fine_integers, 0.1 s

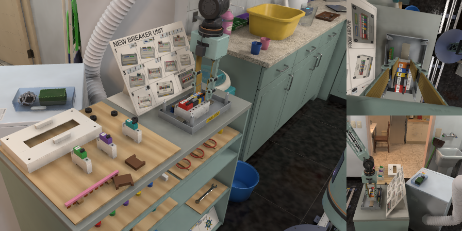R 679 120 917, 0 0 -100, -100 0 0, 43. Base. Camera 84 1038 1511, 52 -65 -55, -75 -65 6
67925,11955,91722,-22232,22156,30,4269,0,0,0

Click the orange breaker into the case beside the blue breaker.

67929,11958,91721,-22234,22170,6,5599,-1,-19,0
